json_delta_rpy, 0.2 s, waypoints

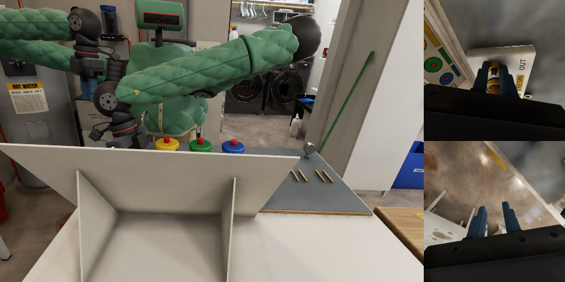R 538 -18 1111, 11 -4 -99, 35 94 0, 30. L 679 236 960, 3 31 -95, -100 9 0, 21. Base. Camera 1135 521 1314, -88 -19 -43, -24 97 6

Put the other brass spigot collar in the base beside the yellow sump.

{"right": {"position": {"x": -0.2, "y": 0.0, "z": 0.2}, "rotation": {"roll": 0.1, "pitch": 0.1, "yaw": -0.5}}, "left": {"position": {"x": -0.2, "y": -0.1, "z": 3.1}, "rotation": {"roll": -0.2, "pitch": -0.2, "yaw": -0.6}, "grip": 0.28}}
